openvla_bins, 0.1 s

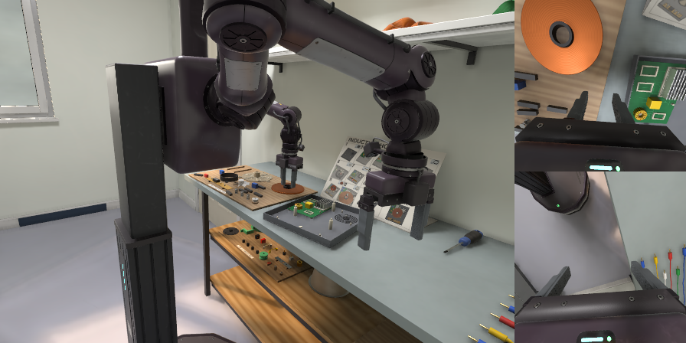R 242 118 536, -2 96 27, 94 -7 33, 110. L 131 51 1265, -2 96 27, 70 21 -68, 43. Base. Camera 466, 2 -96 -27

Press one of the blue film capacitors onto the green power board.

128 128 128 128 128 128 255 111 125 143 128 128 128 101 128 128 128
